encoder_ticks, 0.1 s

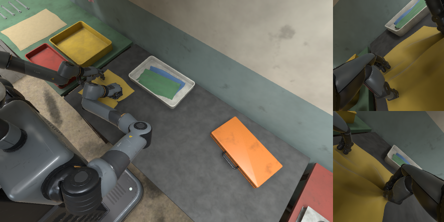R joints 63 4 -89 89 22 -89 104, 454 199 39, 4 -1 -100, 100 1 4, 0, tips 17 33 123, 23 46 123, 6 42 122, -14 43 57. L joints 7 99 -57 120 6 -23 92, 451 388 16, 1 0 -100, -100 -1 -1, 67, tips 17 -4 124, 27 -88 125, 6 -87 124, -13 -40 64. Torso joints 660. Base. Camera 194 -430 977, 36 32 -88, 67 -74 0
2765,2090,1036,3058,2296,1041,3229,0,17,33,123,23,46,123,6,42,122,-14,43,57,2133,3178,1400,3410,2116,1783,3090,67,17,-4,124,27,-88,125,6,-87,124,-13,-40,64,660,0,0,2048

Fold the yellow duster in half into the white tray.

2766,2089,1036,3056,2297,1042,3227,0,20,63,110,22,31,116,6,33,116,-13,42,57,2134,3171,1399,3404,2114,1782,3088,57,17,-11,124,28,-86,125,6,-85,125,-13,-41,61,660,0,0,2048
